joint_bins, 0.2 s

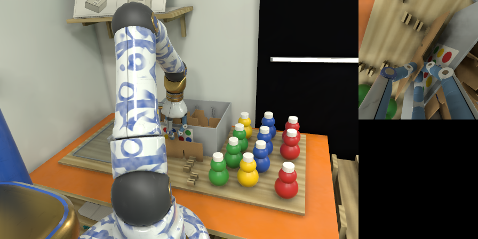R joints -25 33 -13 98 20 49 1, 523 164 113, 0 14 -99, 100 1 0, 5, tips 0 -11 147, 9 6 147, -8 6 148. Torso joints 577. Base. Camera -252 -242 617, 80 39 -45, 39 -92 -9

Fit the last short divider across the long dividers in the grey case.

128 128 128 128 128 128 128 0 128 133 126 126 126 126 132 125 125 128 128 128 128
